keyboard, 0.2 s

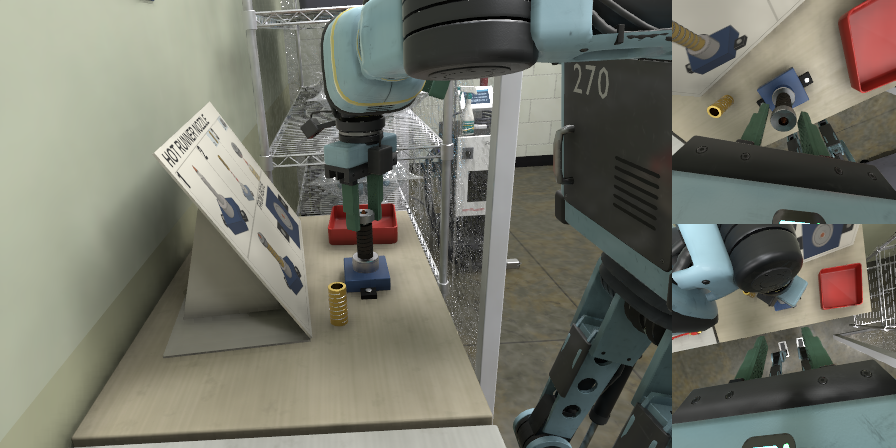R 131 79 672, -35 94 0, -2 0 100, 48. L 27 266 671, 0 100 0, 68 0 73, 41. Base. Camera 375, -2 38 92, 100 6 0

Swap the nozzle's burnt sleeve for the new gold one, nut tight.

L> e23
